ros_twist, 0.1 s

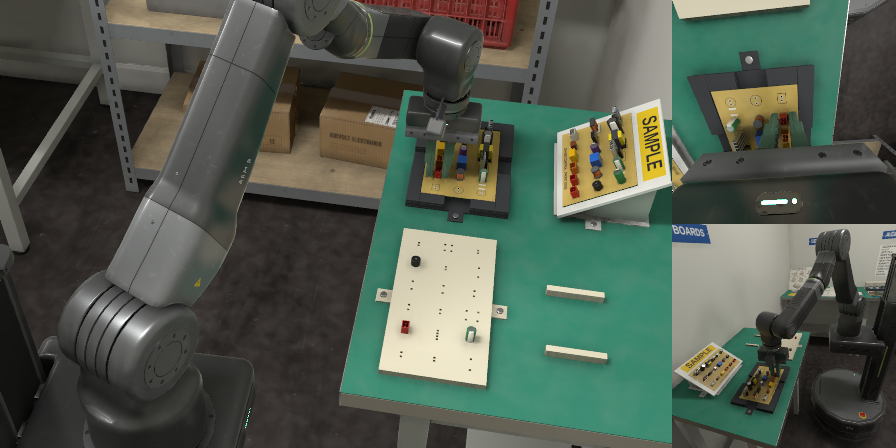R 392 505 19, 0 0 -100, -100 4 0, 14. Base. Camera 374 -618 960, -9 72 -69, 99 14 1

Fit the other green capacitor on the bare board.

twist: {linear: {x: 0.005, y: -0.019, z: 0.124}, angular: {x: 0.00, y: 0.00, z: 0.00}}
gripper: {position: 0.024}
cmd_vel: {linear: {x: 0.000, y: 0.000}, angular: {z: 0.00}}
